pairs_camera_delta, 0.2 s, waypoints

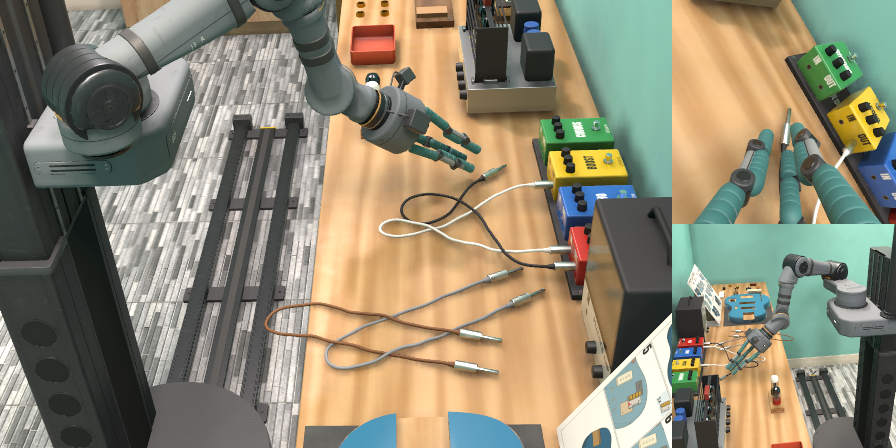R 228 -118 1551, 80 33 51, 54 -76 -36, 24. Base. Camera 884, -6 -80 -59

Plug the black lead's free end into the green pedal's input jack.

position x=+10 y=+7 z=-4 rotation rx=-0.5 ry=-7.1 rz=-5.2 | base forward=+0 left=+0 turn_left=+0.0
